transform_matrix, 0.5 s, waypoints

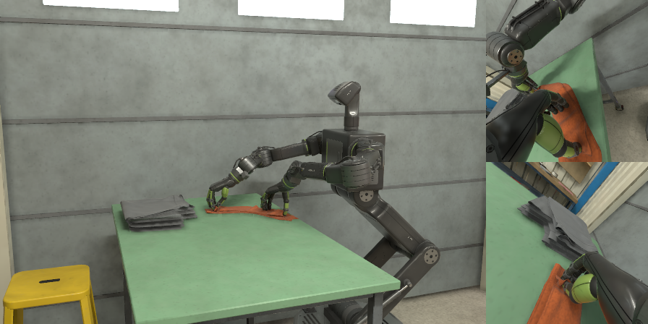R 617 -25 838, 17 -2 -99, 98 -10 17, 0, tips 13 47 121, 22 56 126, 3 57 126, -12 49 122, -28 51 109. L 385 82 841, 7 -8 -99, -53 84 -11, 71, tips 14 -3 124, 21 -89 126, 4 -89 125, -13 -90 122, -27 -89 109. Base. Camera 941 1825 1329, -23 -96 -16, -97 23 0
right matrix: 0.106 0.980 0.167 0.617 0.994 -0.104 -0.019 -0.025 -0.001 0.168 -0.986 0.838; gripper: 0.000; thumb: 0.013 0.047 0.121; index: 0.022 0.056 0.126; middle: 0.003 0.057 0.126; ring: -0.012 0.049 0.122; little: -0.028 0.051 0.109
left matrix: -0.843 -0.534 0.066 0.385 -0.538 0.839 -0.085 0.082 -0.010 -0.107 -0.994 0.841; gripper: 0.071; thumb: 0.014 -0.003 0.124; index: 0.021 -0.089 0.126; middle: 0.004 -0.089 0.125; ring: -0.013 -0.090 0.122; little: -0.027 -0.089 0.109
base: 0.000 0.000 0.000

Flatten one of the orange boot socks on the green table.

right matrix: 0.107 0.980 0.165 0.617 0.994 -0.105 -0.019 -0.026 -0.001 0.166 -0.986 0.836; thumb: 0.019 0.073 0.107; index: 0.020 0.036 0.117; middle: 0.005 0.045 0.120; ring: -0.012 0.050 0.122
left matrix: -0.843 -0.534 0.066 0.380 -0.538 0.839 -0.087 0.092 -0.009 -0.108 -0.994 0.839; gripper: 0.085; thumb: 0.015 0.007 0.123; index: 0.021 -0.092 0.126; middle: 0.004 -0.093 0.125; ring: -0.013 -0.094 0.122; little: -0.028 -0.095 0.107
